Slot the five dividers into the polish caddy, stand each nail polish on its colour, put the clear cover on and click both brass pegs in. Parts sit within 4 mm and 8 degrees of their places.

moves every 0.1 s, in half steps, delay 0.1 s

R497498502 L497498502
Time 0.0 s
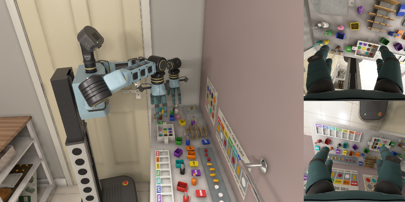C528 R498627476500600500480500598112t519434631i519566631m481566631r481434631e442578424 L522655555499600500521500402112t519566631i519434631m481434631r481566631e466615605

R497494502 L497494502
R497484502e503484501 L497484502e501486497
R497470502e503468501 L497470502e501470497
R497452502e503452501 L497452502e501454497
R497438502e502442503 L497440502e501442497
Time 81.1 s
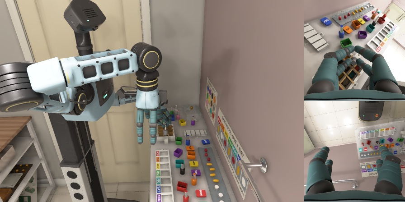C528 R491594390500600500514500599112t519434631i519566631m481566631r481434631e421544360 L509683522541565436430477433000t518507630i519493630m481486631r481511631e412646544

L501484478542500499500
L499484479539498499500
L499486484532498499500
L499488487523500500500
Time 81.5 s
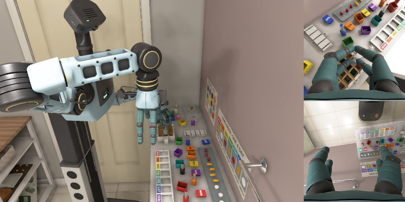C528 R491594390500600500514500599112t519434631i519566631m481566631r481434631e421544360 L509680519541578453430495429000t518507630i519493630m481486631r481511631e411646544

hold
hold
hold
hold
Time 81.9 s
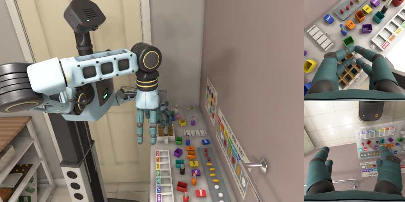C528 R491594390500600500514500599112t519434631i519566631m481566631r481434631e421544360 L509679518541582460430500429000t518507630i519493630m481486631r481511631e411646543

hold
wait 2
L498500501504498500500
L497500499511498498500
L496502498513500499500
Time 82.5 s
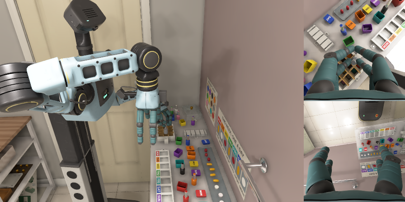C528 R491594390500600500514500599112t519434631i519566631m481566631r481434631e421544360 L509679518541582460430500429000t518507630i519493630m481486631r481511631e411646543

L496502498515500498500
hold
hold
hold
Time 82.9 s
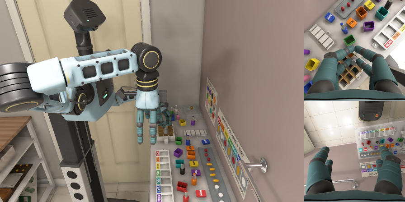C528 R491594390500600500514500599112t519434631i519566631m481566631r481434631e421544360 L509680517542584467430507429000t518507630i519493630m481486631r481511631e411646543

hold
hold
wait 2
L497510502
L497522502
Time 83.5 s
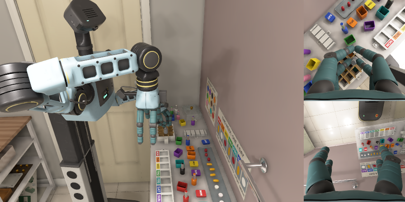C528 R491594390500600500514500599112t519434631i519566631m481566631r481434631e421544360 L509680517542585467430507429000t518507630i519493630m481486631r481511631e411646543

L497538502
L498550501
L498546501
L498536501
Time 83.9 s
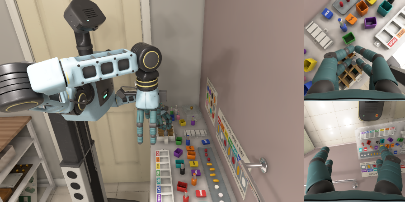C528 R491594390500600500514500599112t519434631i519566631m481566631r481434631e421544360 L509686517542585467430507429000t518507630i519493630m481486631r481511631e410646542

L498522501
hold
hold
hold
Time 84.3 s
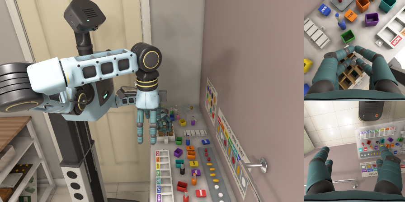C528 R491594390500600500514500599112t519434631i519566631m481566631r481434631e421544360 L509690517542585467430507429000t518507630i519493630m481486631r481511631e410646542

hold
Lt500503500i500498500m500501499r500500499
Lt500510501i500490501m500496500r500506500
Lt500514501i500485501m500492500r500510501
L498498501t500512501i500486501m500492500r500510501
hold
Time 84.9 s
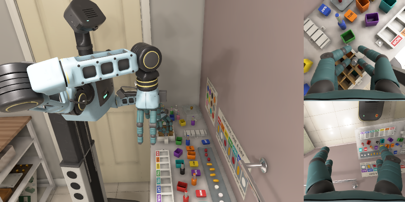C528 R491594390500600500514500599112t519434631i519566631m481566631r481434631e421544360 L509690517542585467430507429018t518518631i519484631m481481631r481518631e410646542

Li500496500
hold
L498496504
L498478504500498500500
L497460514500496500500
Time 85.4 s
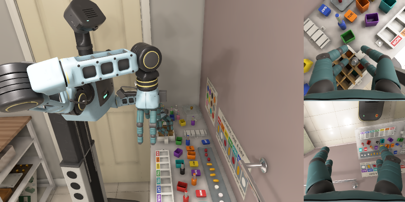C528 R491594390500600500514500599112t519434631i519566631m481566631r481434631e421544360 L509690518542585467430507429028t518522631i519478631m481477631r481523631e410645542

L496456550497488499500
L495462590497478499500
L495478624497468499500
L495490638497462499500
